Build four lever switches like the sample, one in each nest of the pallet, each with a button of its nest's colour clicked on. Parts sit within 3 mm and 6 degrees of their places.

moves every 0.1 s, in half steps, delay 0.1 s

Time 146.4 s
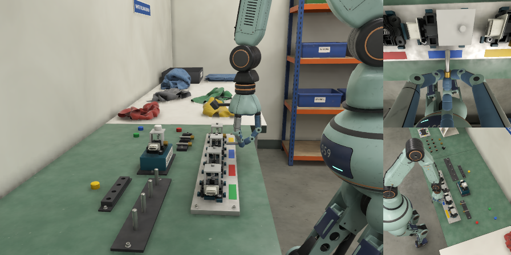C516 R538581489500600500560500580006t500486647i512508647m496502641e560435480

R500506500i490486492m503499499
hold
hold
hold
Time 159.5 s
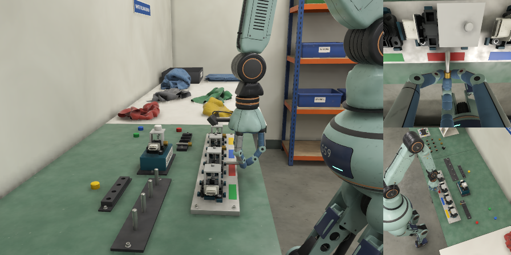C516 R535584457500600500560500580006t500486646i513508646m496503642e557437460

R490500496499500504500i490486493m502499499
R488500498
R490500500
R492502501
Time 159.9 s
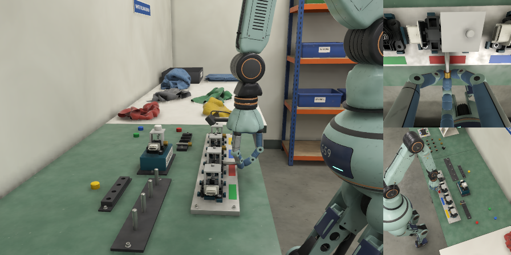C516 R533584456498600499560502580007t500486646i513508646m496503642e557437460

R494502501
R494502501
R494504501
R494502501
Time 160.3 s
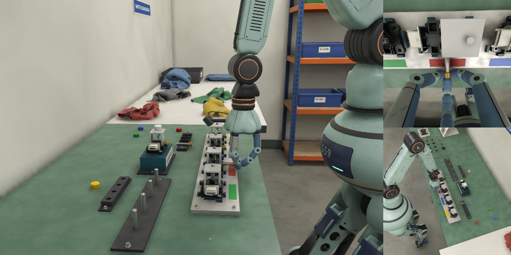C516 R531584457498600499560502580007t500486646i513508647m496503643e556438460

R494500501
R494498501
R492500501
hold
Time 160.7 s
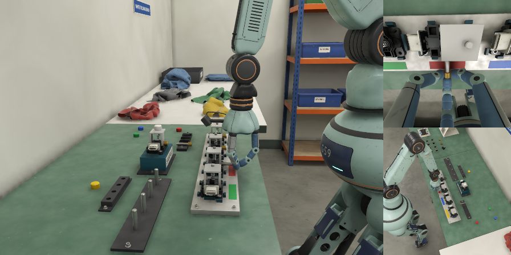C516 R530584457498600499560501580007t500486646i513508647m496503643e556438461

hold
hold
R496498501
R490498500
R486500502
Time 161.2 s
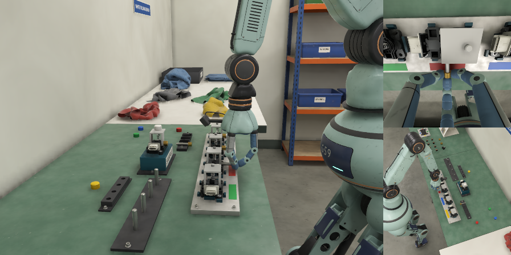C516 R529584457498600499560502580007t500486646i513508647m496503643e556439461

R487500502
R489500502
R492500501t501508496i491491494m501500499
Rt500503499i497496498
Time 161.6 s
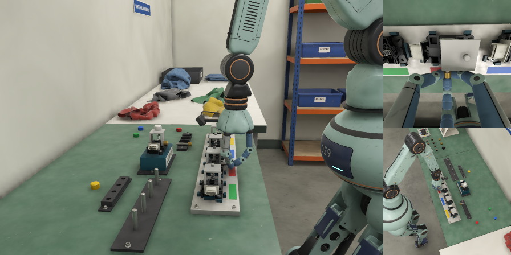C516 R526584457498600499560501580007t500486646i513508647m496503643e555439461

Rt500499500i501500500m499501500
Rt500497500i503501500m497501500
Rt500496500i504502500m496502501
hold
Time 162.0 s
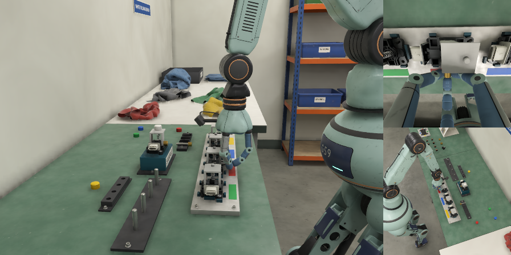C516 R526584457498600499560502580010t500484647i515509647m495504642e555439461

Ri502501500m497502501
Ri500499500m495503502
Ri499499500m494503503
R506500499m494503503
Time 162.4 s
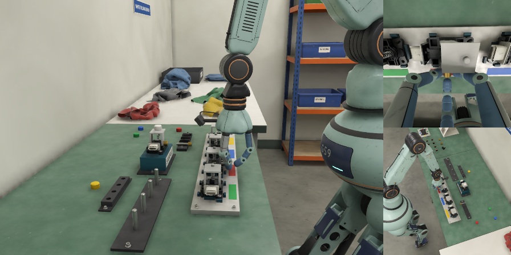C516 R526584457498600499560502580017t500481647i517510647m491506644e555439461

R512500500
R518498501m497502501
R522496504
R519496509
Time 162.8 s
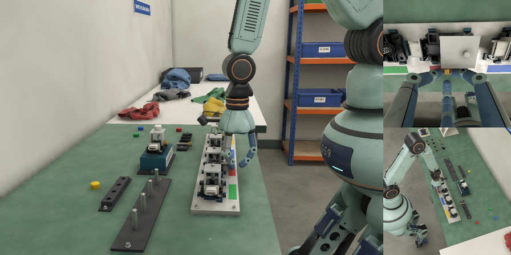C516 R528584457498600499560502580020t500481647i517509647m485509646e556439461

R509498516
R499500518
R491500515
R482500509
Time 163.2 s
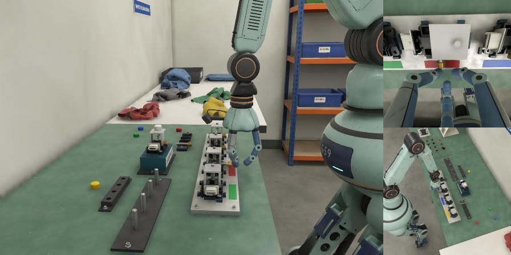C516 R530583460498600499560502580021t500481647i516509647m484509647e557438463

R475500504
R477500502t500499500
R487502502
hold
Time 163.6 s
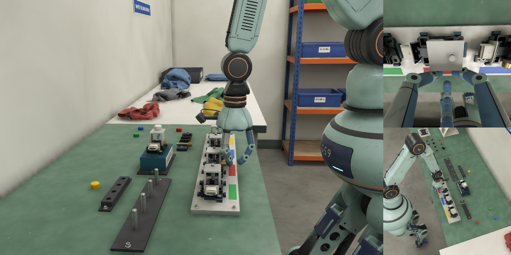C516 R526583461498600499560501580021t500482647i516509647m484509647e555439464

hold
R500500500
R502498500
R502492500
